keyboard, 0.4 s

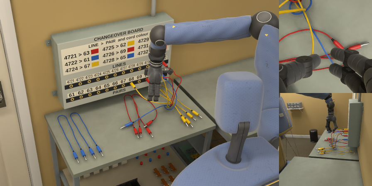R 99 1159 1532, -4 100 0, 3 0 -100, 15, tips 0 -20 176, 15 18 178, -15 17 178. Base. Camera 1312, 2 60 80, 100 -3 0

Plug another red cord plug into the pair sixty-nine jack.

> a3 f21 s22 q29 z10
